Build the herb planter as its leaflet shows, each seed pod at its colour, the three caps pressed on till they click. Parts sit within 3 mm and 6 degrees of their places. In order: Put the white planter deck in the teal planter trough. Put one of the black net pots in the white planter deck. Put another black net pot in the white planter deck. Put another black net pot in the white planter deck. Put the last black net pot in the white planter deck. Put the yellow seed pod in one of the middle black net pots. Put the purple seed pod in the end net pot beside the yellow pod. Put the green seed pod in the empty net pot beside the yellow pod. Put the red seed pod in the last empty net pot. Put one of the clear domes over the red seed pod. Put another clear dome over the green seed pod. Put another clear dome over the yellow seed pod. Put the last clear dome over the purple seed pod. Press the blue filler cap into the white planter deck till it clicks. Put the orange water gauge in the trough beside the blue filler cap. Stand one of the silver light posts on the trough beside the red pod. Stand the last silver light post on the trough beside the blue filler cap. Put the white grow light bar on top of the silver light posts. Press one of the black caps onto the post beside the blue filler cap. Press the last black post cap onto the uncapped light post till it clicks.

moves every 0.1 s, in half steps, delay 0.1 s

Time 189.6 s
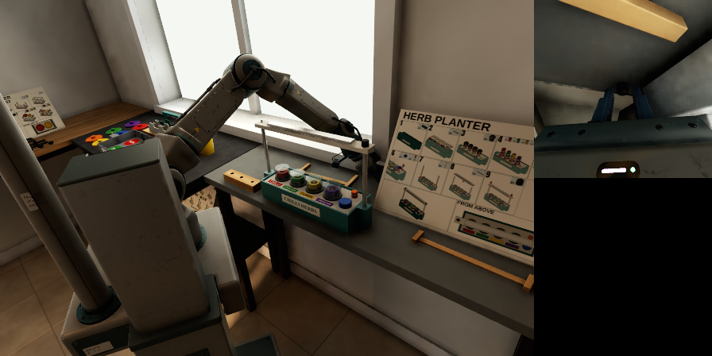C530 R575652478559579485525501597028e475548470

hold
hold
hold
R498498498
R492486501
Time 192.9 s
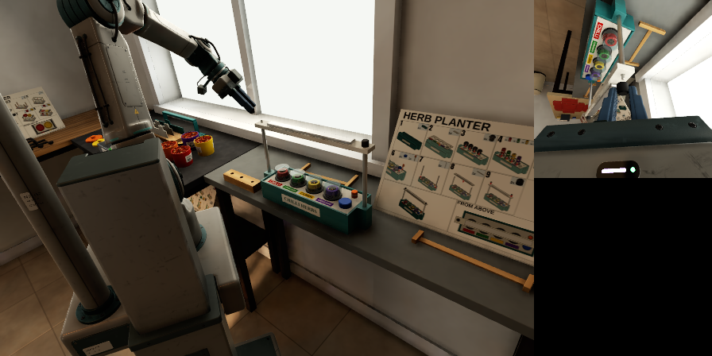C530 R474580496560579484525500597017e408495433

hold
R510504499
R520510496
R525516493
R525518493
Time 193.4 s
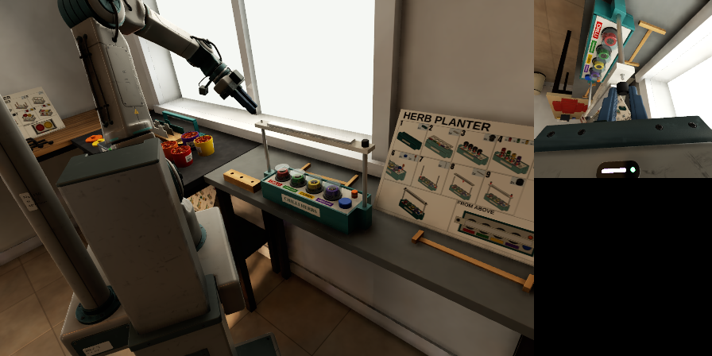C530 R476581496560579484525500597017e409495433

R521518494
R514518497
R506518497
R502516500
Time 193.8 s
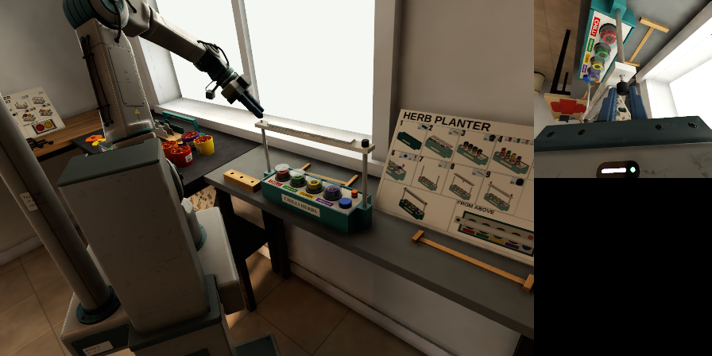C530 R481585495559579484525501597017e409496436

R500516500
R500516500
R500516500e489508513
R502516500
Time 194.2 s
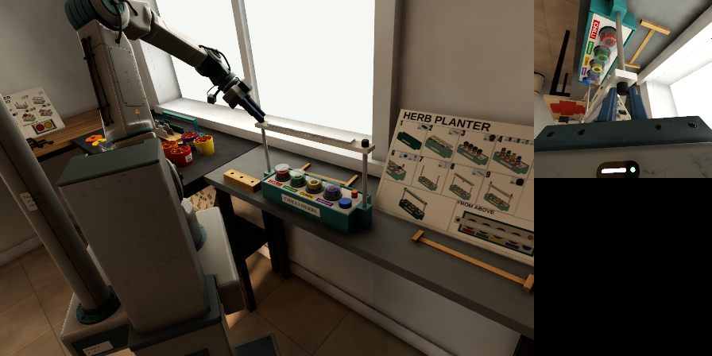C530 R481588495560579484525500597017e408497438

hold
R502514500
hold
hold
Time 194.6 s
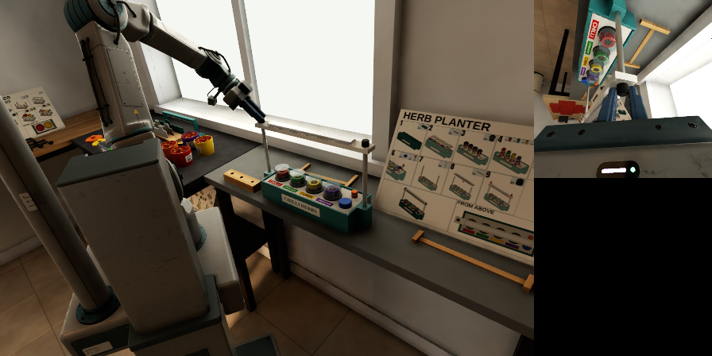C530 R481589495560578484525500597017e407498439

R500506500
R500500500500500502511
hold
hold
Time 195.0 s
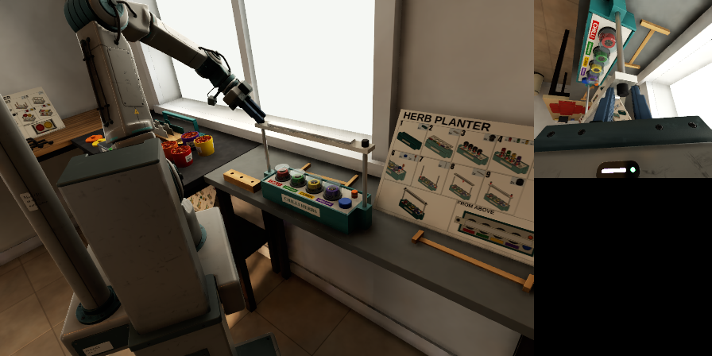C530 R481589495560579484525500597028e407498439

hold
R500496500500500500500
R500486500
R498472500500500500515
R498450496
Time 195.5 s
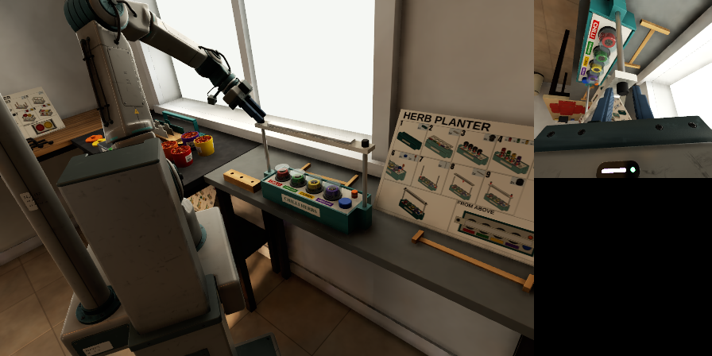C530 R481588495560579484525500597028e407498438

R493434493500500500539
R480426480
R466432463500500500516
R457452452
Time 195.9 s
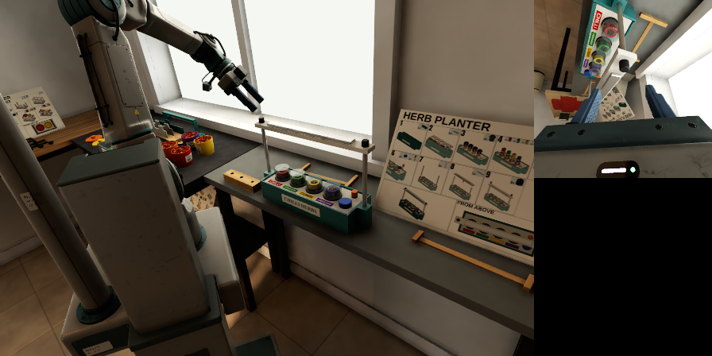C530 R479575493560579485525500597067e411493428

R457474450498502500506
R464490464
R475496476
R487500487
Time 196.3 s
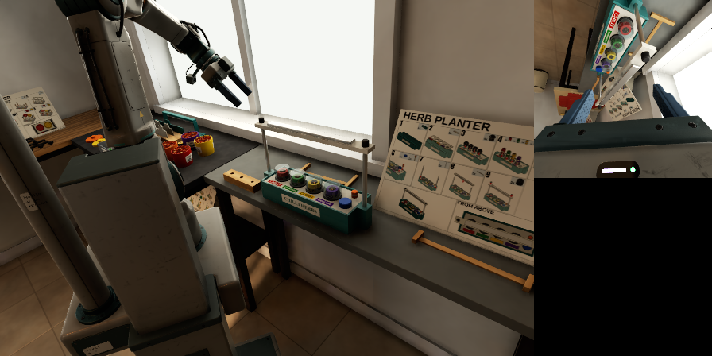C530 R470568483560579485525500597089e421489411

hold
R500500500
hold
hold
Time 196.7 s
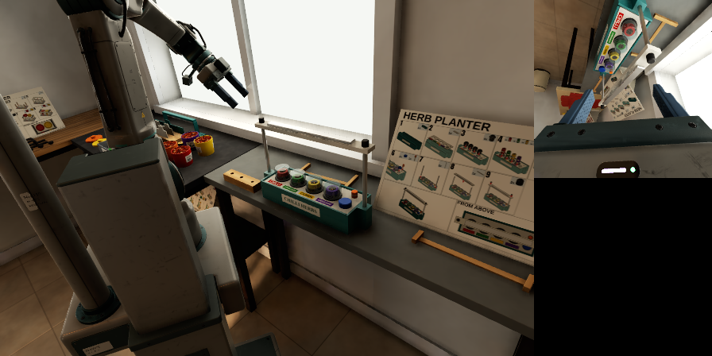C530 R469568482560579484525500597089e422489411

hold
hold
hold
hold
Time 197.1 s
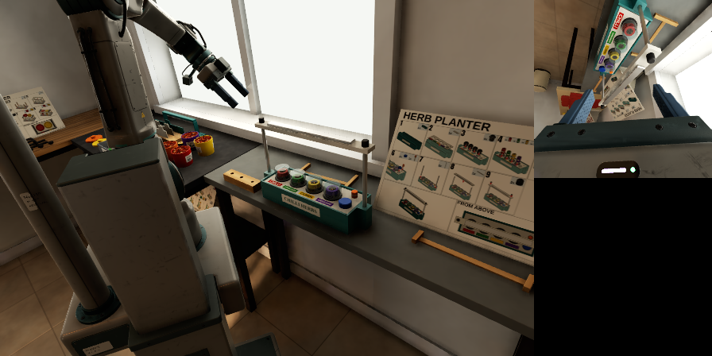C530 R469568482560579484525501597089e422489411

hold
hold
hold
hold
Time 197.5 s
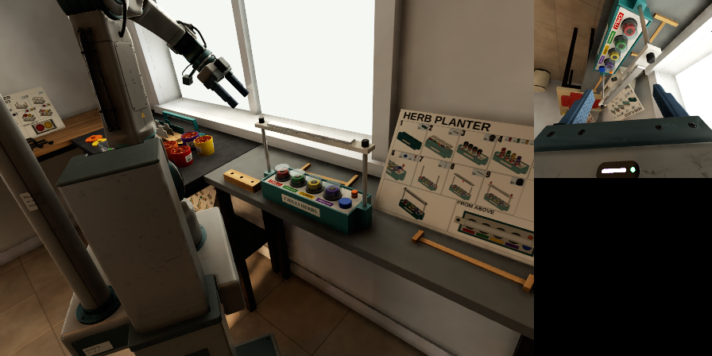C530 R469568482560579484525501597089e422489411

done
